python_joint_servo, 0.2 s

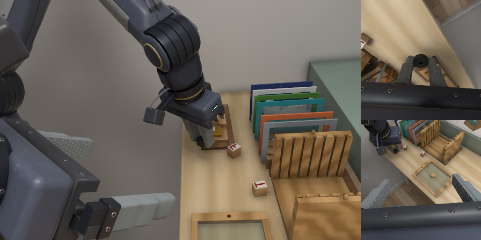R joints -25 -18 -16 125 17 38 126, 377 -138 269, 53 58 -62, 72 -69 -4, 110. L joints 1 32 24 105 -54 59 -80, 473 154 76, 18 16 -97, -73 69 -2, 25. Torso joints 458. Camera 451 -374 488, -3 82 -57, 100 -2 -8
right.servo_j([-0.428, -0.311, -0.283, 2.179, 0.301, 0.661, 2.191])
right.gripper.move(0.110)
left.servo_j([0.024, 0.565, 0.423, 1.838, -0.949, 1.026, -1.402])
left.gripper.move(0.025)
torso.move(0.458)

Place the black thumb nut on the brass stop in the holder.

left.servo_j([0.013, 0.583, 0.356, 1.731, -0.877, 1.130, -1.222])
left.gripper.move(0.000)
